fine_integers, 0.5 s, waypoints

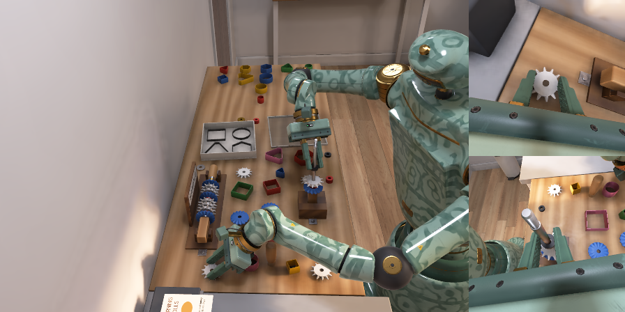R 446 -55 176, 5 71 -70, 100 -7 0, 21. L 775 92 21, 70 -11 -71, -14 -99 2, 37. Base. Camera 818 816 937, -13 -78 -61, -97 22 -6
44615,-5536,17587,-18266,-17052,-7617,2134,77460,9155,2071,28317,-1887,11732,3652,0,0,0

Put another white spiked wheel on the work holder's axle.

44720,-5605,13405,-18290,-17053,-7604,3734,77506,9155,1892,28315,-1879,11675,3167,7,-4,2
